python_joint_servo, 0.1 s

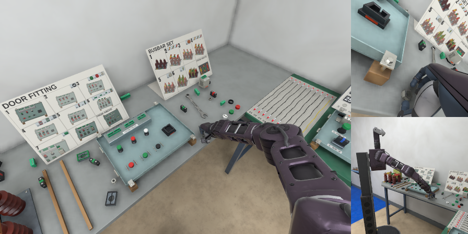R joints 61 31 -110 50 61 -12 39, 588 -225 5, 0 0 -100, 98 19 0, 18, tips 14 18 90, 14 60 91, 5 36 62, -8 34 55, -18 33 50. Torso joints 816. Base. Head -9 49. Camera 129 -14 714, 65 -10 -75, -15 -99 0
arm.servo_j([1.058, 0.548, -1.925, 0.865, 1.069, -0.213, 0.689])
arm.gripper.move(0.018)
arm.move_thumb(0.014, 0.018, 0.090)
arm.move_index(0.014, 0.060, 0.091)
arm.move_middle(0.005, 0.036, 0.062)
arm.move_ring(-0.008, 0.034, 0.055)
arm.move_little(-0.018, 0.033, 0.050)
torso.move(0.816)
base.move(0.000, 0.000, 0.000)
head.move(-0.151, 0.852)

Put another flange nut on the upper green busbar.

arm.servo_j([1.050, 0.526, -1.948, 0.823, 1.121, -0.187, 0.655])
arm.move_index(0.014, 0.061, 0.091)
arm.move_middle(0.006, 0.036, 0.062)
arm.move_ring(-0.008, 0.034, 0.056)
arm.move_little(-0.017, 0.033, 0.049)
